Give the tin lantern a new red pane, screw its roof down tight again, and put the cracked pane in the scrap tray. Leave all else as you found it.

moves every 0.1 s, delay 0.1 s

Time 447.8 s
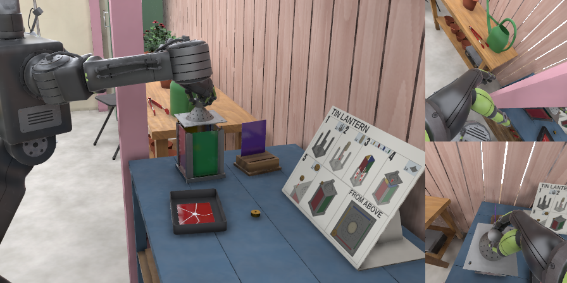C520 R489595604494585552599500512019t515529624i524562625m506564625r490542556l478542551e487545502 L372574663579546459475464410096t515512623i521394624m504394625r487393622l472396602e287604637

R499504500499499501500
R499505500500499501500
R499505499
R500504498
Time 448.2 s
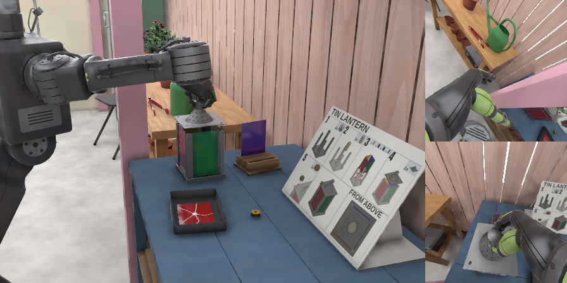C520 R489597604491586551599502514019t515529624i524562625m506564625r490542556l478542551e488546502 L373574663579546459475464410096t515512623i521394624m504394625r487393622l472396602e287604637

R500504499
R500504499
R499504499
R499504499
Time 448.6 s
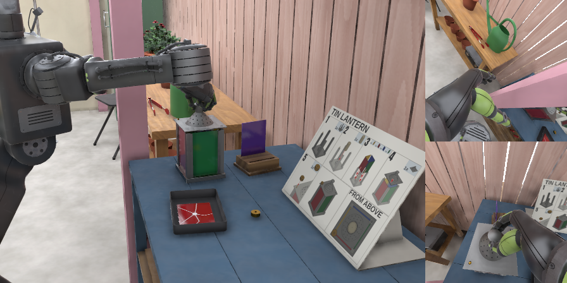C520 R489600604492585551599502514019t515529624i524562625m506564625r490542556l478542551e488547503 L373574663579546459475464410096t515512623i521394624m504394625r487393622l472396602e287604637

R499504499
hold
R499501498
hold
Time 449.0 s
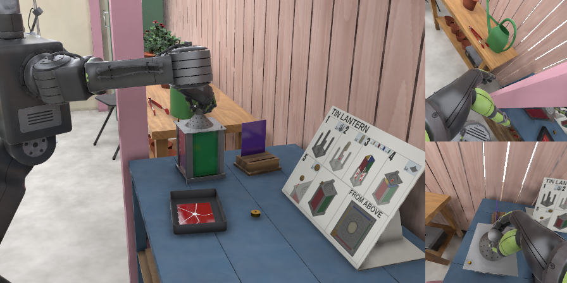C520 R489601604492585551599501514019t515529624i524563625m506564625r490542556l478542551e488548503 L372574663579546459475464410096t515512623i521394624m504394625r487393622l472396602e287603637

hold
Rt502514496i499493498m500493497r500501500
R500500498t500503500i500498500m500498500r500501500
Rt500498500i500502500m500501500r500499500
Rt500497500i500504500m500504500r500499500
Rt500494500i500507500m500507500r500499501l500500501
R500497498t500488500i500512500m500512500r500499504l500499504
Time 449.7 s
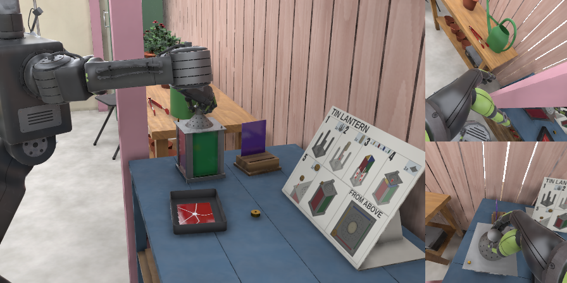C520 R489601604491585551599502514027t515525624i524567625m506568625r490542556l478542551e488548502 L372574663579546459475464410096t515512623i521394624m504394625r487393622l472396602e287604637

R500488493t500491500m500509500l501497504
R502480487t500495500m500505500r500499507l500499504
R505477481499498499500i500501500l500500503e494490477
R509479477498494499500r500500504l500500503e492493469
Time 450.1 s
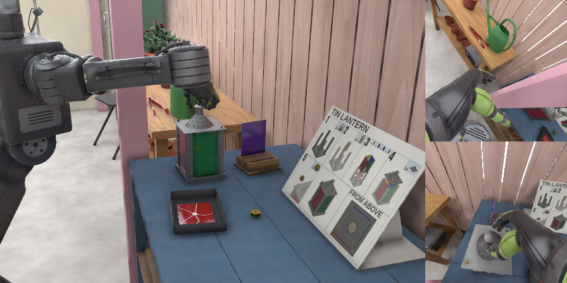C520 R490595599491586551599501515045t515517624i524577625m506577625r490540563l478540556e486545496 L372574663579546459474463410096t515512623i521394624m504394625r487393622l472396602e287604637

R517488468495485499500r500500502e487501456
R526498460493477498500r500500502l500500502e482508448
R530510456493473496500
R528518457494472494500l501500501
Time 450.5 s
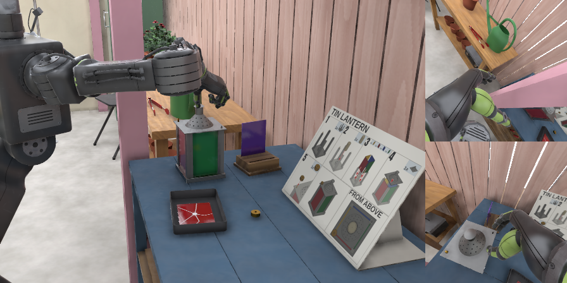C520 R498593586482589541592501538044t515517624i524576625m506577625r490540566l478540558e482546482 L372574663579546459474464410096t515512623i521394624m504394625r487393622l472396602e287604637

R523524461495472492500l501499501
R520527466496472491500
R518528468496473490500
R518529469497474490500
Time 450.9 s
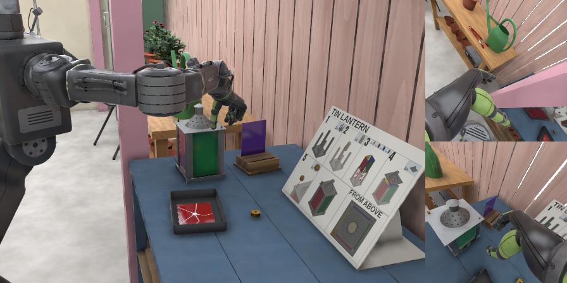C520 R508604570478594527569496572044t515517624i524576625m506577625r490540566l479539559e475553468 L372574663579546459475464410096t515512623i521394624m504394625r487393622l472396602e287604637

R518530468497474491500
R518531467496473491500
R518533466496473491500
R518535465496471491500
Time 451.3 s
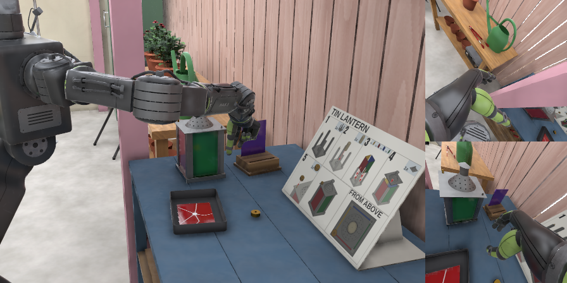C520 R517619553484598513532493595044t515517624i524576625m506577625r490540566l479539559e474557466 L373574663579546459475464410096t515512623i521394624m504394625r487393622l472396602e287604637

R520538461496469490500
R521538461496468489500
R520537461496469489500
R516533468497474491500
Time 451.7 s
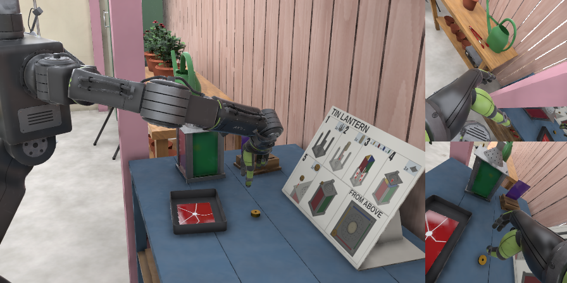C520 R526636536495600503486496599044t515517624i524576625m506577625r490540566l479539559e478561473 L373574663579546459475464410096t515512623i521394624m504394625r487393622l472396602e287604637

R510527479498483494500
R505518489498491496500
R502507496499496498500
hold
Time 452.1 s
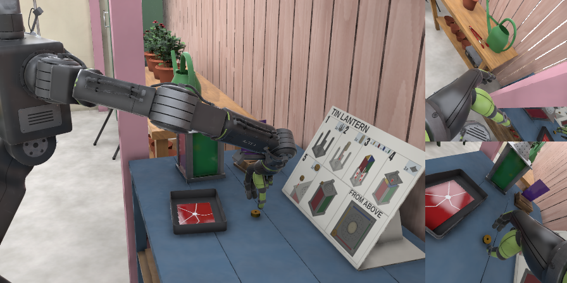C520 R530644530500600501469499595044t515517624i524576625m506577625r490540566l479539559e480565478 L373574663579546459475464410096t515512623i521394624m504394625r487393622l472396602e287604637

R499499500
hold
hold
R499506500t500505500i500496500m500496500
R499512500t500504500i499498500m500499500r500500499
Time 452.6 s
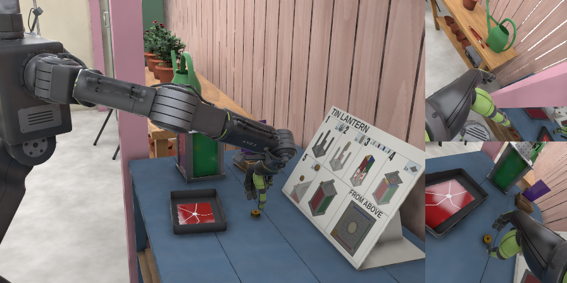C520 R530645530500600501469500595044t515517624i524576625m506576625r490540566l479539559e480565478 L373574663579546459475464410096t515512623i521394624m504394625r487393622l472396602e287604637

R499514501t500511498i499495499m500496499r500500498l500501498
R499512501t500502500i500498500m500499500r499500500l500501500
R499511500t500509498i500495499m500495499r500500499l500500499
R499509500t500500501i500500501m500499500r500500501l500499501
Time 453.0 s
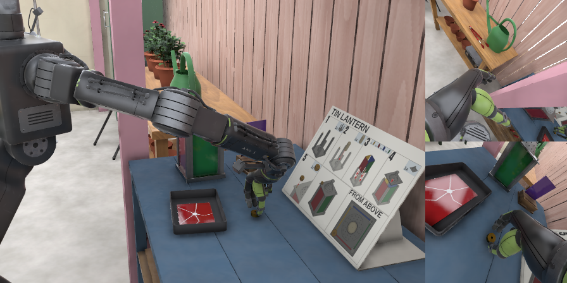C520 R529652531500600500469500595031t515525624i524571625m506572625r490540565l479540559e481568480 L373574663579546459475464410096t515512623i521394624m504394625r487393622l472396602e287604637

R500505500t500497501m500500501
Rm500501501
R499499500i500501500
hold
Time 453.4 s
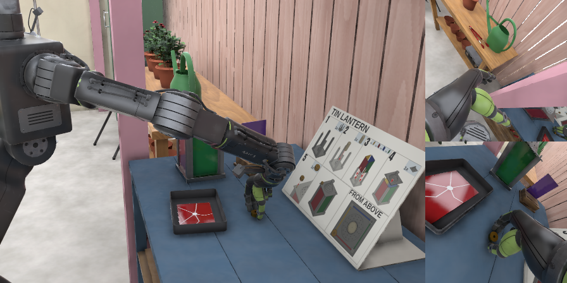C520 R529653531500600501469500595034t515522625i523572626m506572625r490540566l479539559e481569481 L373574663579546459475464410096t515512623i521394624m504394625r487393622l472396602e287604637

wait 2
Rt500506500i500494500m500490500
hold
Rt500506500i500494500m500495500
Rt500505500i500494500m500497500
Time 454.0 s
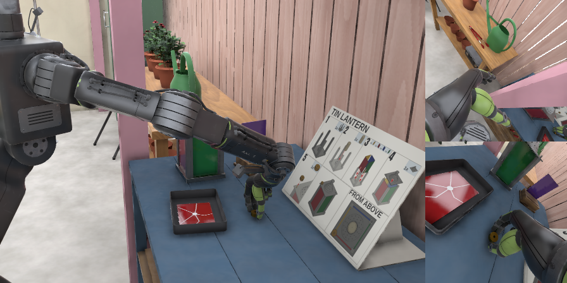C520 R529653531500600501469500595025t515526625i523568626m506565625r490540566l479539559e481569481 L373574663579546459475464410096t515512623i521394624m504394625r487393622l472396602e287604637

Rt500503499i500498499m500498499
Rt500507498i500497499m500495499r500500498l500501499
Rt501512496i499495498m500494497r500500497l501500497
Rl501501497
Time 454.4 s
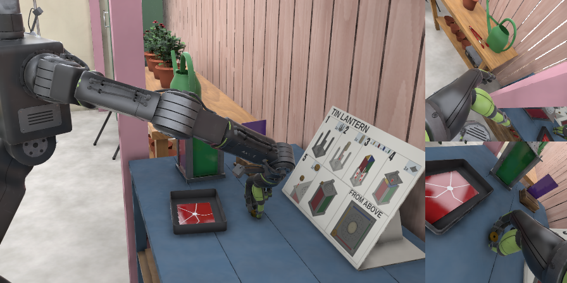C520 R529653531500600501469500595019t515529624i524564625m506563625r490540566l478539559e481569481 L373574663579546459475464410096t515512623i521394624m504394625r487393622l472396602e287604637

R499493501t501512497i499494499m499493498r500500497
R498482502m499493498r500500497l501501498
R494471508500496500500t500511497i499494498l500500498e499483494
R486462518500490500500r500500497l500500498e501483496
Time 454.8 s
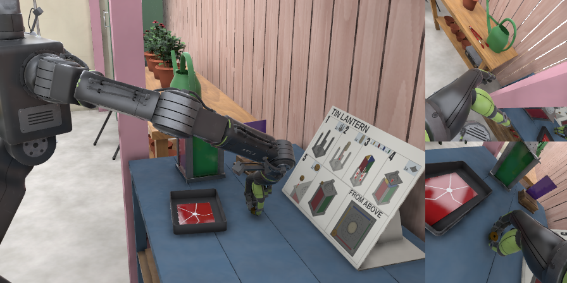C520 R529650531500600500469500595017t516531624i523563625m506562625r490540562l479540556e481568480 L373574663579546459475464410096t515512623i521394624m504394625r487393622l472396602e287604637

R480457528500486500500e502484499
R477454532499484500500r500501497l500501498
R476451533500483500500
R475451533500483501500
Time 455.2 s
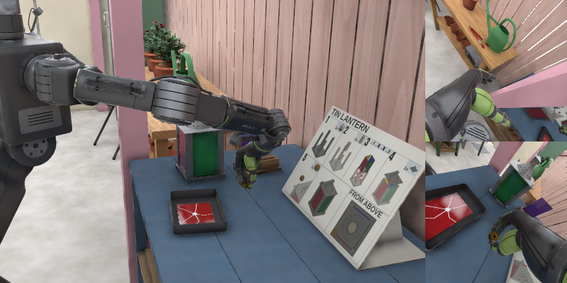C520 R521630543501600500449500586017t515530624i523563625m506562625r490540558l479540553e482559479 L373574663579546459475464410096t515512623i521394624m504394625r487393622l472396602e287604637

R475450534500483501500r499501498l500501498
R476450535500483500500
R476451534500483500500e509482524
R476451533500483501500r500502499e508479527
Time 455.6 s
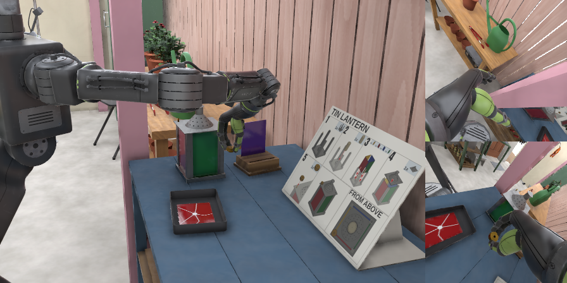C520 R510609558501600500429500570017t515530624i523563625m506562625r490541556l478542551e484553487 L373574663579546459475464410096t515512623i521394624m504394625r487393622l472396602e287604637

R475450534500482501500
R476452533500483500500
R475450533500483500500
R476451532500483500500
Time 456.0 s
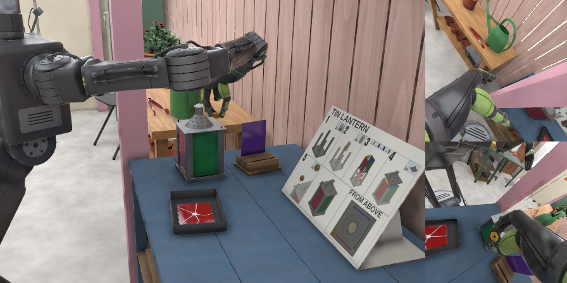C520 R500588572500600501413500550017t515530624i523563625m506562625r490543556l478542551e487544501 L373574663579546459475464410096t515512623i521394624m504394625r487393622l472396602e287604637

R475455535500482500500e500477546
R472460538500480500500e496477550
R472473537500474500500e493484555
R475492534500466500500e491495561
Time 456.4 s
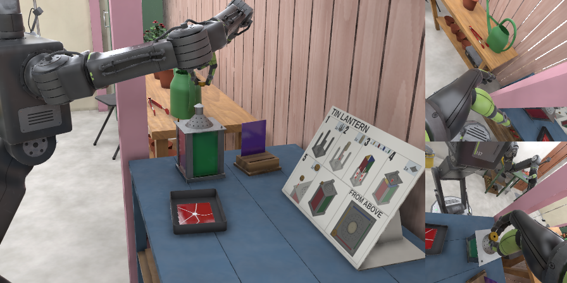C520 R489570588500600501402500522017t515530624i523563625m506562625r490543556l478542551e486536522 L373574663579546459475464410096t515512623i521394624m504394625r487393622l472396602e287604637

R478512530499460500500e488504562
R481527526499458500500e483501555
R482536523500457500500e478494551
R483542522501456500500e474494549
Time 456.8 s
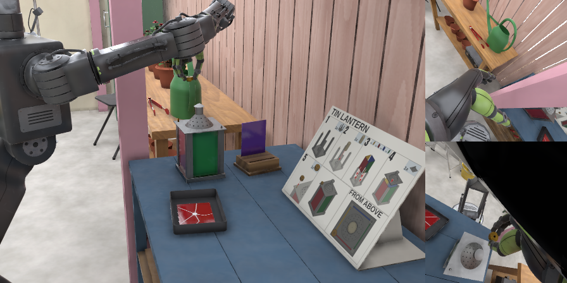C520 R480577601500600500407499464017t515530624i523563625m506562625r490543556l478542551e479535546 L373574664579546459475463410096t515512623i521394624m504394625r487393622l472396602e287604637

R484545521501457500500e474503546
R485543520500459500500e476514541
R488536516500466500500e481516530
R491525511500476499500
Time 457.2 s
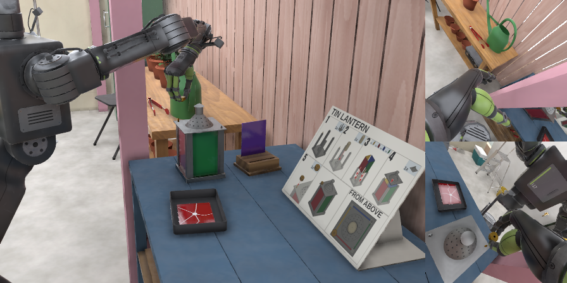C520 R472596611499600499445499416017t515530624i523563625m506562625r490543556l478542551e469539564 L372574664579546459475463410096t515512623i521394624m504394625r487393622l472396602e287604637

R495514505501486499500
R498505501501494500500
hold
hold
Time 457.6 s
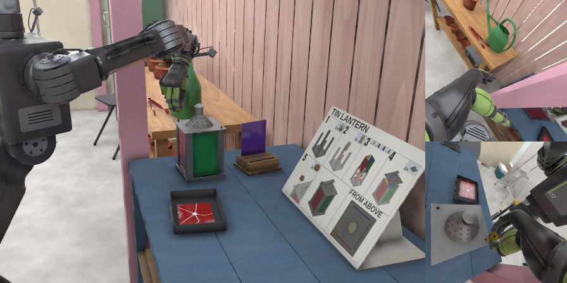C520 R471602613500600500461500408017t515530624i523563625m506562625r490543556l478542551e467541566 L372574663579546459475464410096t515512623i521394624m504394625r487393622l472396602e287603637

hold
hold
R499499498
Rt499511497i500495499m500493497
hold
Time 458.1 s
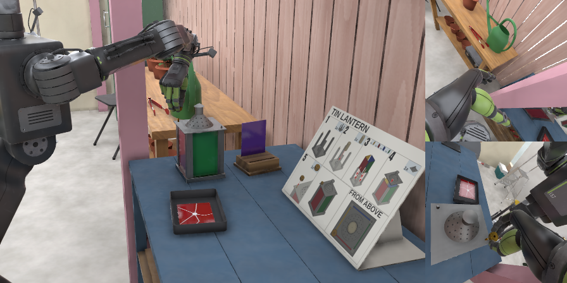C520 R471602613500600500461500408017t515530624i523563625m506562625r490543556l478542551e467541566 L372574663579546459475464410096t515512623i521394624m504394625r487393622l472396602e287603637

hold
hold
hold
R501499498
hold
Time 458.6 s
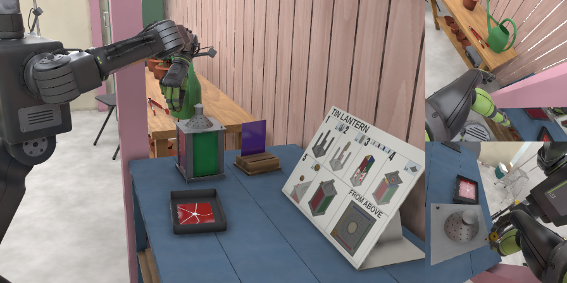C520 R471601613500600500461500408017t514530624i524563625m506562625r490543556l478542551e467541566 L372574663579546459475464410096t515512623i521394624m504394625r487393622l472396602e287604637

hold
hold
R499501498
R499503498
R500504498
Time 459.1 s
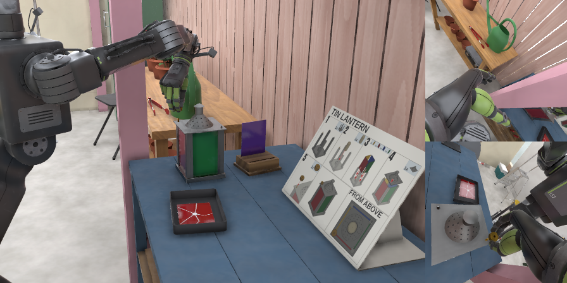C520 R471602613500600500461500408017t514530624i524563625m506562625r490543556l478542551e467541566 L372574663579546459475464410096t515512623i521394624m504394625r487393622l472396602e287604637

R500504498t501511497
R499505498
R499505498
R500505498
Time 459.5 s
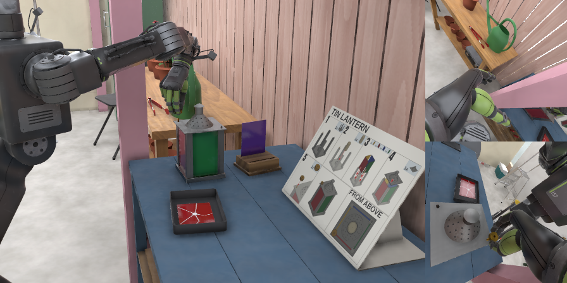C520 R471605613500600500461500408017t515530624i524563625m506562625r490543556l478542551e468543566 L372574663579546459475464410096t515512623i521394624m504394625r487393622l472396602e287604637

R500504499
R500504499
R499505498
R499505498
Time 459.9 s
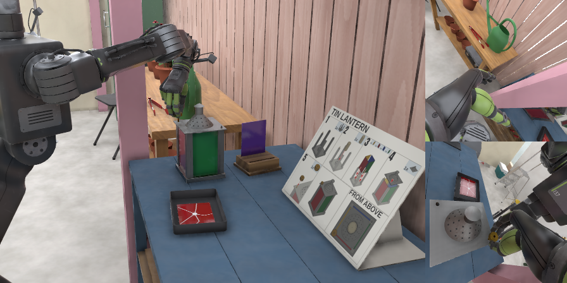C520 R471607613500600500461500408017t515530624i524563625m506562625r490543556l478542551e468544566 L372574663579546459475464410096t515512623i521394624m504394625r487393622l472396602e287603637

R500504498
R500504499
R500505498
R500504498
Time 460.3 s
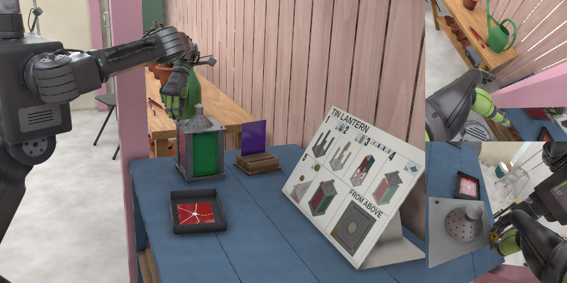C520 R471609613500600500461500408017t515530624i524563625m506562625r490543556l478542551e468545566 L372574663579546459475463410096t515512623i521394624m504394625r487393622l472396602e287603637

R500499498t502512497i499496499m500493497
hold
hold
hold
hold
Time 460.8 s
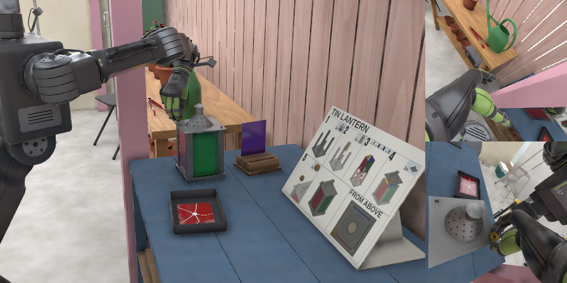C520 R470610613500600500461500408017t515530624i524562625m506561625r490543556l478542551e468546566 L372574663579546459475463410096t515512623i521394624m504394625r487393622l472396602e287603637

hold
R500499498500502500500
R500499498500511500500
R500499498500524500500
R500500497500537500500e511503486
R501500497501546500500
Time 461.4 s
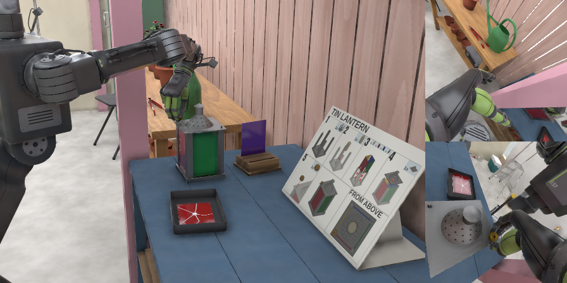C520 R470610613500600500440500420017t515529624i524562625m506561625r490543556l478542551e471547563 L372574664579546459475463410096t515512623i521394624m504394625r487393622l472396602e287603637

R501499497501551500500
R500500497500553500500
R501500497500552500500
R501500497501552501500
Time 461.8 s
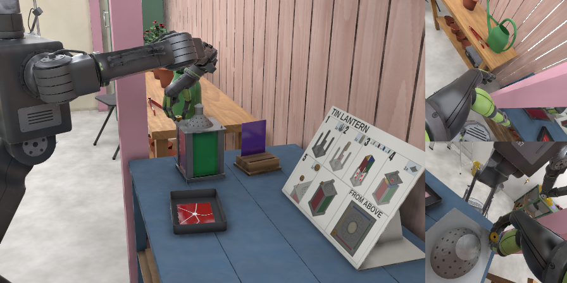C520 R471610613501600500404501473017t514529624i524562625m506562625r490543556l478542551e478547552 L372574663579546459474464410096t515512623i521394624m504394625r487393622l472396602e287603637

R501499497501553501500e519499447
R500499497501552500500
R500500497501552500500t504512497i499496499
R500499497501551500500e502476464
